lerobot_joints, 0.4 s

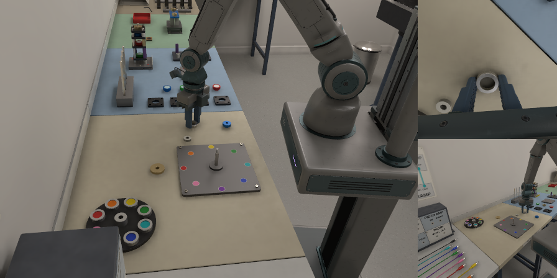R joints 6 35 -7 123 11 23 13, 466 -90 866, 0 0 -100, -58 -82 0, 32. Torso joints 555. Base. Camera 414 880 1490, 0 -81 -58, -100 -3 5
{"j1.pos": 6.3, "j2.pos": 34.6, "j3.pos": -7.3, "j4.pos": 122.9, "j5.pos": 10.7, "j6.pos": 23.1, "j7.pos": 12.9, "grip.pos": 29, "t1.pos": 554.7, "forward.pos": 0.0, "left.pos": 0.0, "turn_left.pos": 0.0}

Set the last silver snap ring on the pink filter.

{"j1.pos": 4.3, "j2.pos": 33.1, "j3.pos": -8.2, "j4.pos": 122.7, "j5.pos": 10.8, "j6.pos": 24.8, "j7.pos": 14.9, "grip.pos": 20, "t1.pos": 554.8, "forward.pos": 0.0, "left.pos": 0.0, "turn_left.pos": 0.0}
